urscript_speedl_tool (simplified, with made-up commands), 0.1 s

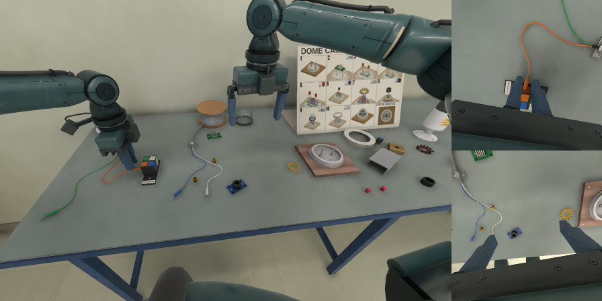R 74 234 410, 0 100 0, 97 0 24, 110. L -261 350 365, 0 100 0, -10 0 100, 16. Base. Head -14 40. Camera 401, 0 64 77, 100 0 0

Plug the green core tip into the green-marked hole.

right: speedl(in_tool([0.000, 0.000, 0.000, 0.00, 0.00, 0.00]), a=5)
right: rq_move(0)
left: speedl(in_tool([0.060, -0.044, -0.018, 0.03, 0.00, 0.98]), a=5)
left: rq_move(201)
set_base([0.000, 0.000, 0.00])
set_head([0.00, 0.00])
